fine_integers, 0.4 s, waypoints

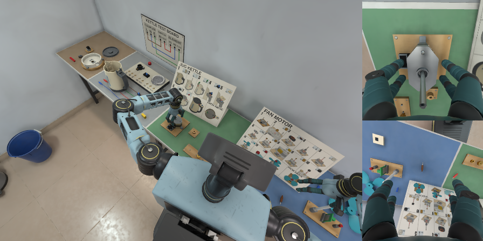R 292 -401 270, 7 6 -100, 0 100 6, 112, tips 19 -66 131, 19 66 131, -19 66 131, -19 -66 131. L 478 347 73, 0 0 -100, 97 -26 0, 72, tips 19 44 131, 19 -44 131, -19 -44 131, -19 44 131. Base. Camera -98 46 1020, 51 23 -83, 44 -90 2
29192,-40142,26966,4,30743,900,11170,1857,-6561,13119,1857,6559,13121,-1857,6555,13122,-1857,-6554,13123,47786,34657,7319,24905,19131,54,7182,1864,4408,13077,1857,-4394,13140,-1857,-4387,13138,-1857,4412,13136,0,0,0

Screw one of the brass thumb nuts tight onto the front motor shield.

32216,-34343,26306,-6204,30363,756,7814,1857,-4502,13102,1857,4588,13115,-1857,4584,13117,-1857,-4585,13117,45255,35481,16003,24803,19228,76,7227,1863,4423,13074,1857,-4583,13134,-1857,-4576,13130,-1857,4598,13126,0,0,0
